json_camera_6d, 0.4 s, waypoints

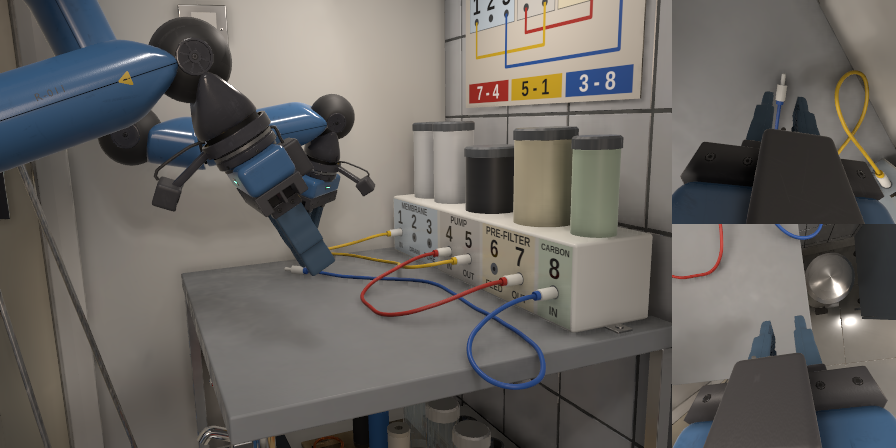R -25 32 593, 49 81 33, 34 17 -92, 26. L -62 25 1022, -25 90 36, 46 -22 86, 26. Camera 277, -4 -98 -18
{"right": {"position": [-0.025, 0.032, 0.593], "rotation": [0.805, -0.562, 0.190, 0.338, 0.173, -0.925], "gripper": 0.026}, "left": {"position": [-0.062, 0.025, 1.022], "rotation": [-0.853, -0.379, 0.359, 0.460, -0.219, 0.860], "gripper": 0.026}}

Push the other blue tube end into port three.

{"right": {"position": [-0.024, 0.032, 0.593], "rotation": [0.805, -0.562, 0.190, 0.338, 0.173, -0.925], "gripper": 0.026}, "left": {"position": [-0.061, 0.050, 1.028], "rotation": [-0.849, -0.411, 0.333, 0.439, -0.196, 0.877], "gripper": 0.026}}
